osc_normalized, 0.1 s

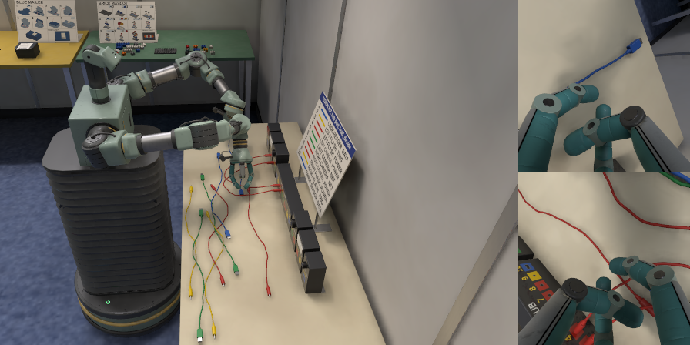R 543 -182 83, 2 -57 -82, -2 82 -57, 24, tips 0 28 103, 13 8 147, -14 8 147. L 532 252 83, -2 57 -82, -2 82 57, 23, tips 0 -29 102, 13 -7 146, -13 -8 147. Base. Camera 402 -1465 1127, 12 79 -60, 99 -13 4

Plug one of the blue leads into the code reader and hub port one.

[0.002, -0.011, -0.003, 0.000, 0.000, 0.000, 0.67, 0.000, 0.000, 0.000, 0.000, 0.000, 0.000, 0.000, 0.000, 0.000, 0.000, -0.010, 0.003, 0.000, 0.000, 0.000, 0.67, 0.000, 0.000, 0.000, 0.000, 0.000, 0.000, 0.000, 0.000, 0.000, -0.001, 0.023, 0.000]
